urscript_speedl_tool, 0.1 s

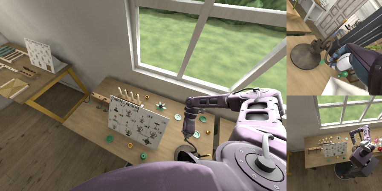R 258 645 163, -12 97 -22, -12 -24 -96, 2, tips 13 32 104, 20 46 106, 6 47 105, -8 36 47, -18 35 43. Base. Camera 838, 0 82 57, 100 0 0

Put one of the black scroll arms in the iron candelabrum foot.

speedl(in_tool([0.005, -0.008, 0.018, 0.00, 0.00, 0.00]), a=5)
rq_move(255)
set_thumb([0.000, 0.000, 0.000])
set_index([0.000, 0.000, 0.000])
set_middle([0.000, 0.000, 0.000])
set_ring([0.000, 0.000, 0.000])
set_little([0.000, 0.000, 0.000])
set_base([0.000, 0.000, 0.00])
